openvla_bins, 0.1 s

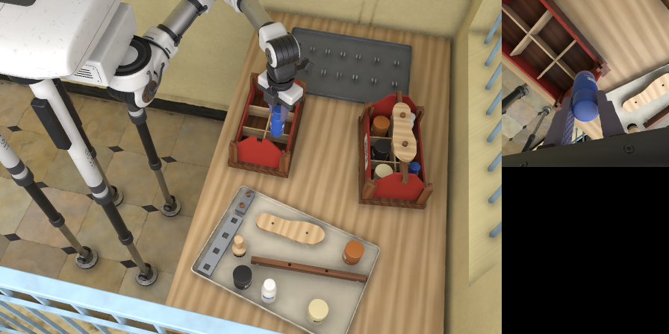R 73 -146 1291, 1 53 85, 73 58 -36, 28. Base. Camera 1279, 0 -52 -85

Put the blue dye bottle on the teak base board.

128 134 144 128 128 128 0 128 128 128
